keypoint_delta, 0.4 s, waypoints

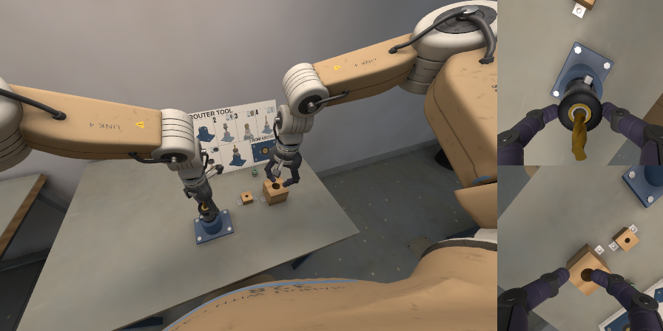R 102 444 327, 0 100 0, -88 0 48, 23, tips 0 -20 146, 0 20 147. L -137 484 255, -1 100 0, 75 1 -67, 43, tips 0 30 145, 0 -30 146. Base. Head -17 48. Camera 645, 0 75 67, 100 0 0

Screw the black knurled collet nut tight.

R500500500496500502503500498i500500500 L500500500511499489488499510t500509500i500492500 B500500500
